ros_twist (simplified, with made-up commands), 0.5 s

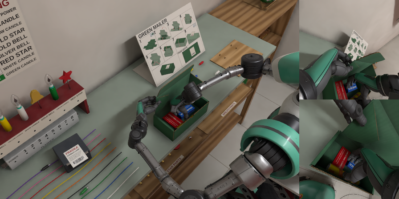R 468 124 62, -26 -9 -96, 96 -8 -25, 44, tips 15 17 124, 21 76 126, 4 76 126, -13 77 121, -28 79 109. L 544 202 168, -16 -97 -15, -99 17 -4, 0, tips 15 -42 124, 22 -57 125, 5 -57 122, -12 -56 119, -27 -57 109. Base. Camera 9 809 1142, 45 -46 -76, -72 -69 0

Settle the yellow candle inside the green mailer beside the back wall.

right_twist: {linear: {x: -0.003, y: 0.028, z: -0.008}, angular: {x: 0.19, y: 0.21, z: -0.02}}
right_gripper: {position: 0.043}
right_thumb: {thumb_x: 0.000, thumb_y: 0.000, thumb_z: 0.000}
right_index: {index_x: 0.000, index_y: 0.000, index_z: 0.000}
right_middle: {middle_x: 0.000, middle_y: 0.000, middle_z: 0.000}
right_ring: {ring_x: 0.000, ring_y: 0.000, ring_z: 0.000}
right_little: {little_x: 0.000, little_y: 0.000, little_z: 0.000}
left_twist: {linear: {x: 0.000, y: 0.000, z: 0.000}, angular: {x: 0.00, y: 0.00, z: 0.00}}
left_gripper: {position: 0.000}
left_thumb: {thumb_x: 0.000, thumb_y: 0.000, thumb_z: 0.000}
left_index: {index_x: 0.000, index_y: 0.000, index_z: 0.000}
left_middle: {middle_x: 0.000, middle_y: 0.000, middle_z: 0.000}
left_ring: {ring_x: 0.000, ring_y: 0.000, ring_z: 0.000}
left_little: {little_x: 0.000, little_y: 0.000, little_z: 0.000}
cmd_vel: {linear: {x: 0.000, y: 0.000}, angular: {z: 0.000}}
